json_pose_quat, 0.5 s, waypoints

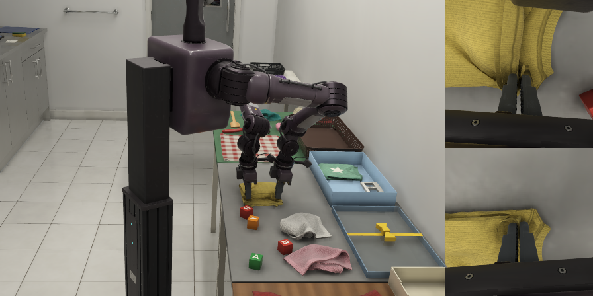R 391 -80 833, -4 10 -99, -44 -90 -7, 2. L 291 -26 832, 9 3 -100, -44 -90 -7, 5. Base. Camera -767 -1428 1705, 52 78 -37, 84 -54 4
{"right": {"position": [0.391, -0.080, 0.833], "rotation": [0.043, -0.973, 0.223, 0.029], "gripper": 0.002}, "left": {"position": [0.291, -0.026, 0.832], "rotation": [0.027, -0.973, 0.226, -0.040], "gripper": 0.005}, "base": [0.000, 0.000, 0.000]}

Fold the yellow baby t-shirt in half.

{"right": {"position": [0.390, -0.080, 0.831], "rotation": [0.043, -0.974, 0.223, 0.028], "gripper": 0.000}, "left": {"position": [0.290, -0.026, 0.832], "rotation": [0.027, -0.973, 0.225, -0.040], "gripper": 0.000}}
